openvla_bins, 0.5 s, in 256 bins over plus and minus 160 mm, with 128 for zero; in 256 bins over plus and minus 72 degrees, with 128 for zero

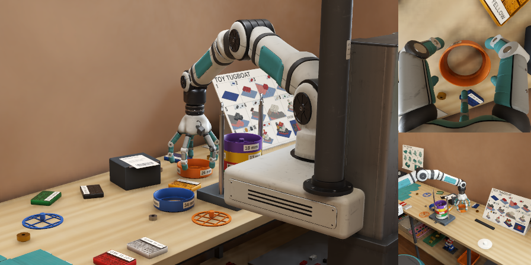R -13 86 2085, 0 97 25, -73 -17 66, 127, tips 0 -71 147, 68 -22 147, 42 58 147, -43 58 147, -68 -22 147. Base. Camera 646, 0 -97 -25

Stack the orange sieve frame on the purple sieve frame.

128 143 132 128 128 128 185 128 132 128 124 129 128 125 124 128 131 125 128 132 130 128 128 128 128
